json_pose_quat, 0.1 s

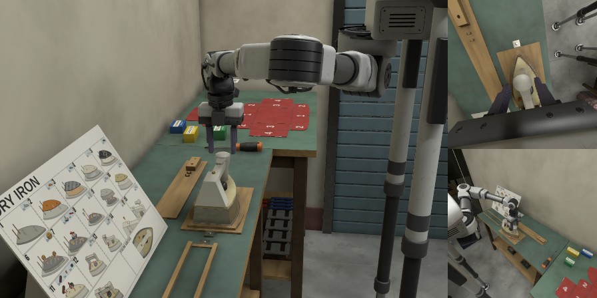R 591 18 949, 0 0 -100, -100 1 0, 49. Base. Camera 361 1178 1399, 18 -92 -36, -98 -18 -3
{"arm": {"position": [0.591, 0.018, 0.949], "rotation": [0.001, 0.704, -0.711, 0.000], "gripper": 0.049}, "base": [0.000, 0.000, 0.000]}

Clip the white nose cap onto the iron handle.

{"arm": {"position": [0.593, 0.002, 0.989], "rotation": [0.001, 0.704, -0.710, 0.000]}}
